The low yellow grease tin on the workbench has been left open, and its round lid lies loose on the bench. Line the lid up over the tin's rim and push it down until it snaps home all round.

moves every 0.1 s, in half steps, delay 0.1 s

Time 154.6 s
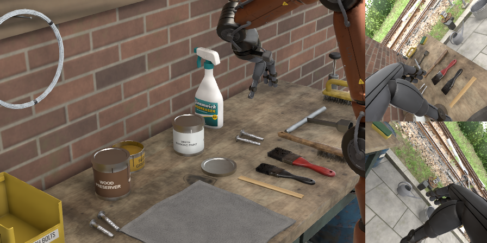C524 R690659608499600500565500576081t513490603i518589604m503590605r489590602e679579518 L544636599499600500435499424081t513510603i518411604m503411605r489410602e574558533

hold
Lt500501500i500498500
Lt500507497i500492496m500495498r500498499
Lt500513493i500486492m500490494r500492496
Lt499517489i500481487m500483488r500488493
Lt500514489i500485490m500487491r500483488
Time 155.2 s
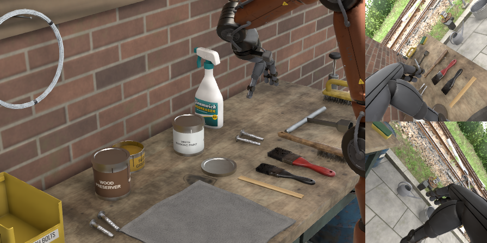C524 R690659608499600500565500576081t513490603i518589604m503590605r489590602e679579518 L544636599499600500435499424081t513520599i518403601m503403601r489405600e574558533

Li500491492m500491493
Li500496495m500494495r500492493
Lt500502498m500496497
hold
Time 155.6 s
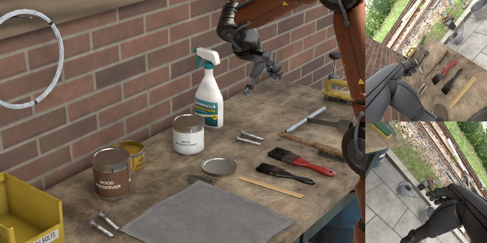C524 R690659608499600500565500576081t513490603i518589604m503590605r489590602e679579518 L544636599499600500435499424081t513530590i518390590m503390592r489390589e574558533

L497506508500492500500
L488514521500480500500
L483522532502472501500
L479526537502466501500
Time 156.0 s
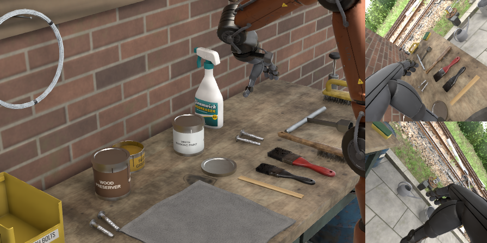C524 R690659608499600500565500576081t513490603i518589604m503590605r489590602e679579518 L543638602499600500443500418081t512532589i518390589m503389591r489389588e574558533

L481526538502464501500
L481526538502464501500
L481526538502464501500
L481526538500464503500
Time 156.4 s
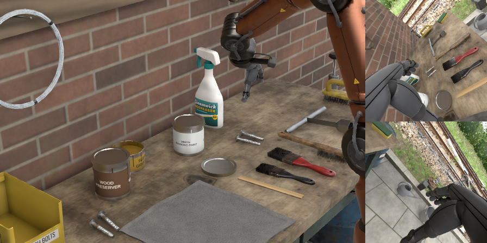C524 R690659608499600500565500576081t513490603i518589604m503590605r489590602e679579518 L539644610498600501467500406081t512532589i518390589m503389591r489389588e572560537

L479526540500464503500
L481526538502464501500
L481526538503464502500
L478528538500464503500
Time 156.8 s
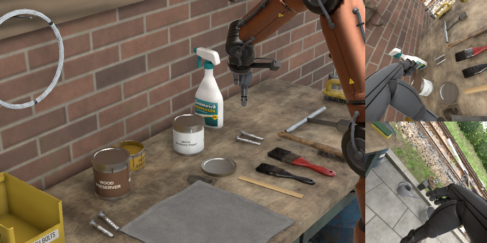C524 R690659608499600500565500576081t513490603i518589604m503590605r489590602e679579518 L534650619497600501493500400081t512532589i518390589m503389591r489389588e569562541

L478528538500464503500
L481528538502464501500
L481526538502464501500
L479526540502464501500
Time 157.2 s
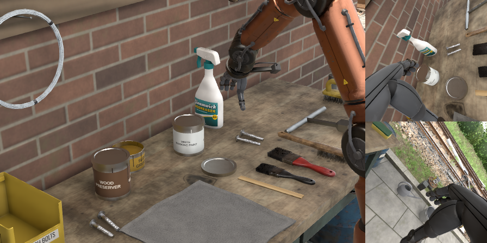C524 R690659608499600500565500576081t513490603i518589604m503590605r489590602e679579518 L530656627495600500520501402081t512532589i518390589m503389591r489389588e566565548

L481524538502466501500
L484522533502470501500
L490514523502478501500
L495506509
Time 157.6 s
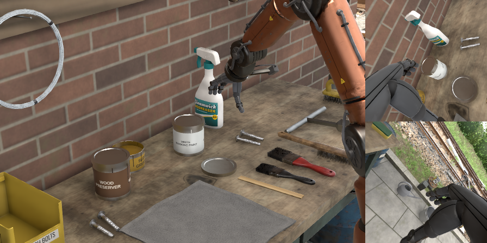C524 R690659608499600500565500576081t513490603i518589604m503590605r489590602e679579518 L526661635494600500542502409081t512532589i518390589m503389591r489389588e567569557

L497500500
hold
hold
R500504500 L501504498
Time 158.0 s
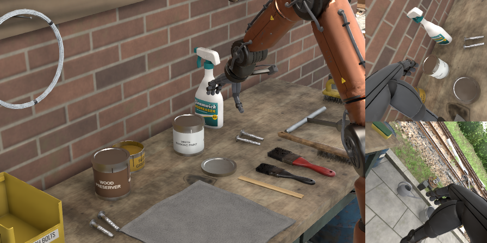C524 R690659608499600500565500576081t513490603i518589604m503590605r489590602e679579518 L526662635494600500544503410081t512532589i518390589m503389591r489389588e568570559

R500516500e500516500 L501516498e500516500
R498532499e500532500 L500532500e500534500
R501544498e500544500 L500546500e499544502
R500550500e499544502 L500550500e498546503
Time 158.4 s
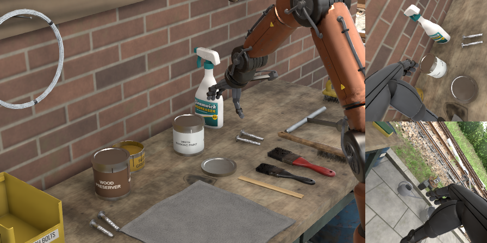C524 R690664608499600500565500576081t513490603i518589604m503590605r489590602e679583518 L526667635494600500544503410081t512532589i518390589m503389591r489389588e568573559

R500548500e499544502 L500548497e499544502
R500544500e500542500 L498544499e500542500
R501538498e501540498 L500538500e501540498
R501538498e501540498 L500538500e501540498
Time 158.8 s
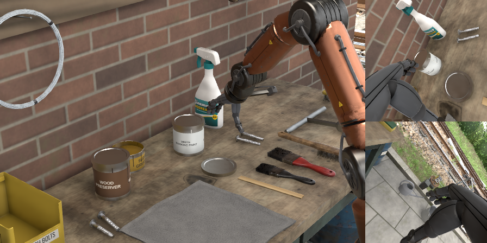C524 R690675608499600500565500576081t513490603i518589604m503590605r489590602e679593519 L526677635494600500544502410081t512532589i518390589m503389591r489389588e568583560

R500538500e500540500 L500538500e501540498
R498536499e498538499 L500536500e501538498
R498526499e501536496 L500526500e502534494
hold
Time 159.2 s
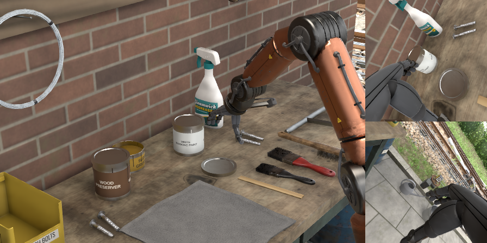C524 R690683608499600500565500576081t513490603i518589604m503590605r489590602e679601519 L526685635494600500544502410081t512532589i518390589m503389591r489389588e568592560

hold
hold
hold
R500502500
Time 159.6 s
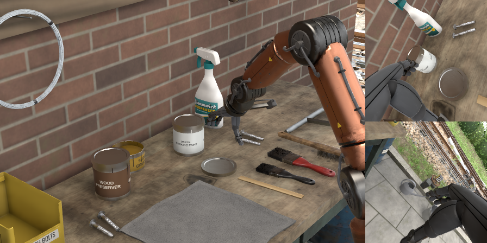C524 R690683608499600500565500576081t513490603i518589604m503590605r489590602e679603518 L526686635494600500544503410081t512532589i518390589m503389591r489389588e568594559

L496500499500498500500t500496504i500507506m500508506r500507506
L479502504502496501500t500489509i500512510m500512509r500512509
L461506511502492501500t500489508i500512509m500512509r500512509
L435508518503486500500t500491506i500513509m500512508r500512508
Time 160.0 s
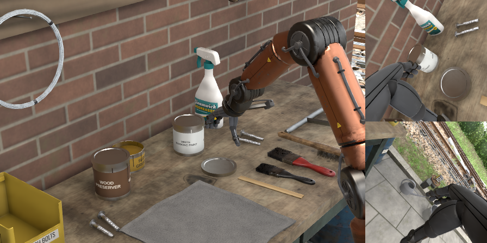C524 R690683608499600500565500576081t513490603i518589604m503590605r489590602e679603518 L523686636494600501546503411081t512525595i518398597m503398598r489398595e568595560

L417508522506484499500i500514507m500512506r500512506
L406510523504482501500t500497502i500515505m500513504r500513504
L402512525504480501500t500495503i500515503m500512502r500512502
L401512527506480499500t500494503i500510500m500512500r500513500
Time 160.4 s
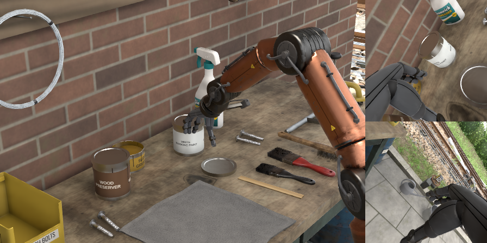C524 R690683608499600500565500576081t513490603i518589604m503590605r489590602e679603518 L505688641494600502556505418081t513518600i517417606m503413605r489413602e562602566

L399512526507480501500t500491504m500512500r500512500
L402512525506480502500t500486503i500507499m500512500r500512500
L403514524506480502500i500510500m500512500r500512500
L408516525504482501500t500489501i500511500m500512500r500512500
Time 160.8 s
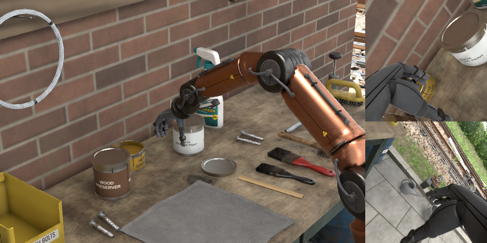C524 R690683608499600500565500576081t513490603i518589604m503590605r489590602e679603518 L484691648493600505568508427064t513505604i517428605m503429605r489429602e554616574

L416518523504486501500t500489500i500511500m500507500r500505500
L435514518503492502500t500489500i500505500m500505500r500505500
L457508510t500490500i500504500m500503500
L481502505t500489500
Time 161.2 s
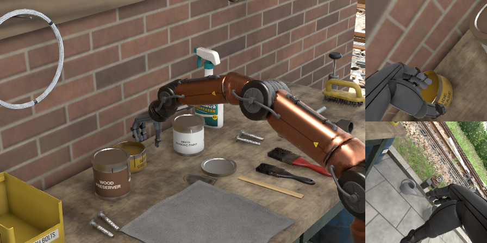C524 R690683608499600500565500576081t513490603i518589604m503590605r489590602e679604518 L468695652492600506574510434040t513492605i517439606m503438605r489438602e545636579

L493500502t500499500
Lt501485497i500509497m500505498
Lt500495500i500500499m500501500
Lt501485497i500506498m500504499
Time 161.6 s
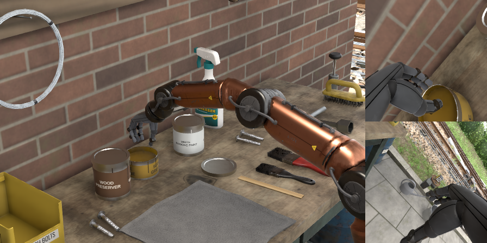C524 R690683608499600500565500576081t513490603i518589604m503590605r489590602e679603518 L466695653492599507574511434024t513480604i517445604m503442604r489440602e542641579

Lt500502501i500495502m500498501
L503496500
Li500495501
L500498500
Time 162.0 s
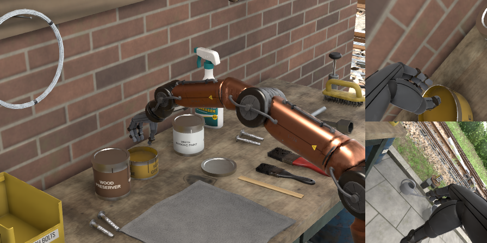C524 R690683608499600500565500576081t513490603i518589604m503590605r489590602e679604518 L467695653492599507574511434026t513479604i517441606m503441605r489440602e543640579

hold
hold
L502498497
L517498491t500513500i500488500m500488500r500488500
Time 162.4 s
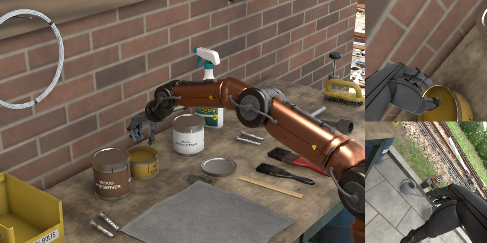C524 R690683608499600500565500576081t513490603i518589604m503590605r489590602e679604518 L467695653492599507574511434028t513480605i517440605m503441605r489440602e543640579

L533496483t500524500i500476500m500476500r500478500
L551494474500504500500t500531497i500469496m500469497r500471497
L564492466498508499500t500531491i500465486m500465489r500465488
L571492464496514499500t498528485i500474485m500472486r500470485
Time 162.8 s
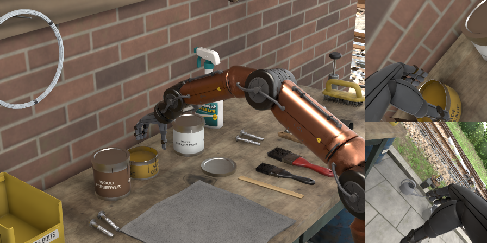C524 R690683608499600500565500576081t513490603i518589604m503590605r489590602e679604518 L474694648492599507573511432081t513507604i518412604m503413604r489413601e547628578

L574496466496520499500i500484489
L576500470496522499500t501509492m500492494
L577502476496522499500
L578506487496524499500t501502497i500499499m500499499
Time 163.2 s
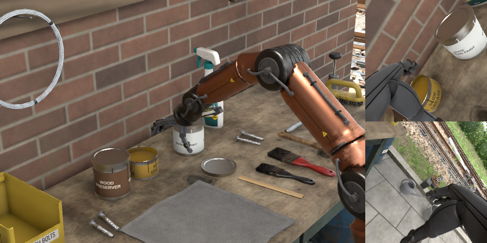C524 R690683608499600500565500576081t513490603i518589604m503590605r489590602e679604518 L490694641493600506562509422081t512530591i518391590m503390591r489389588e552612570

L575510498496524499500
L573516511494522498500
L571522522496522499500
L568530530496524499500
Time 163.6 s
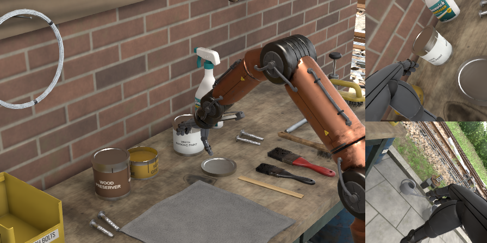C524 R690683608499600500565500576081t513490603i518589604m503590605r489590602e679604518 L507696642494600503548506413081t513531589i518390590m503389591r489389587e554606566

L559538528496524499500
L548548527496520499500
L534558524497514500500
L521552519498508499500
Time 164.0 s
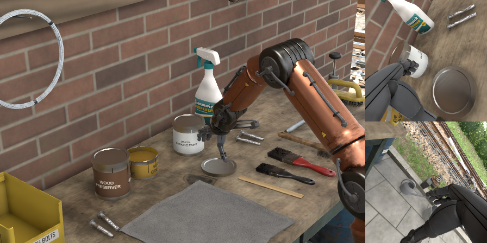C524 R690683608499600500565500576081t513490603i518589604m503590605r489590602e679604518 L519706647494600501533503406081t513531589i518390590m503389591r489389587e554610570

L510540510
L505520504
hold
hold
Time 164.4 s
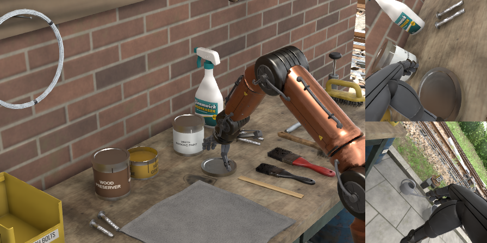C524 R690683608499600500565500576081t513490603i518589604m503590605r489590602e679604518 L521713649495600500531502405081t513531589i518390590m503389591r489389587e552616573

hold
L502508501502500501500
L503516502
L504518501
L503516500
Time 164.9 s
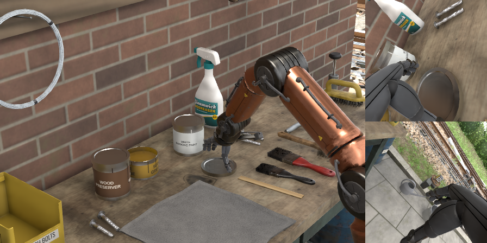C524 R690683608499600500565500576081t513490603i518589604m503590605r489590602e679604518 L521715650494600501531503405081t513531589i518390590m503389591r489389587e552617574

L500512500
L500510500
L500506500
hold
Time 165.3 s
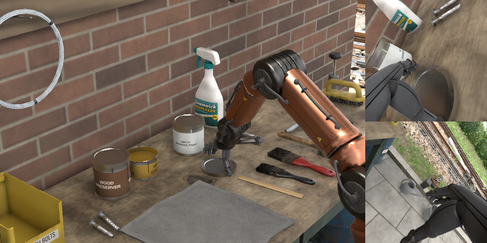C524 R690683608499600500565500576081t513490603i518589604m503590605r489590602e679604518 L522718650494600501531503405081t513531589i518390590m503389591r489389587e551618575

hold
Lt500497503i500506505m500506505r500506505
Lt500490509i500512509m500512509r500512510
Lt500489509i500512509m500512509r500512509
Li500513508m500512508r500513508
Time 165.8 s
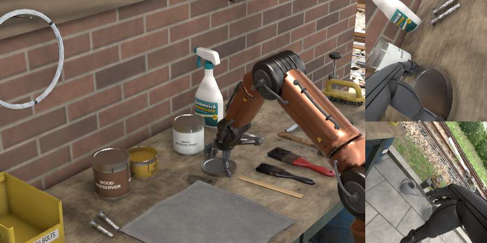C524 R690683608499600500565500576081t513490603i518589604m503590605r489590602e679604518 L522718650494600501531503405081t513528592i518395594m503395596r489394592e551619575

Lt500501500i500504502m500500499r500505503
Lt500503497i500499499
Lt500502498
Lt500497501i500503501m500503502r500503502
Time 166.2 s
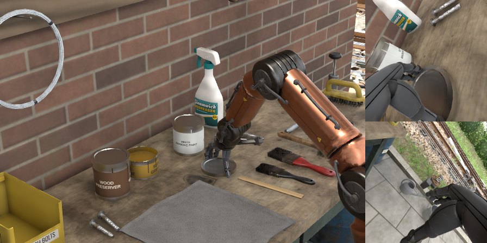C524 R690683608499600500565500576081t513490603i518589604m503590605r489590602e679604518 L522718650494600501531503405081t512525595i518403599m503401599r489404599e551619575

Li500504502
hold
Lt500497502i500503502m500504502r500502501
Lt500497502i500503502m500504502r500503501
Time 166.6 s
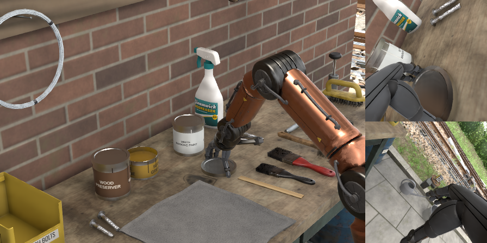C524 R690683608499600500565500576081t513490603i518589604m503590605r489590602e679604518 L522718650494600501531503405081t513522596i518404600m503402600r489407601e551619575

Li500504502m500505502
Lt500497501i500506502m500505502
L501498498t499497501
L501490498
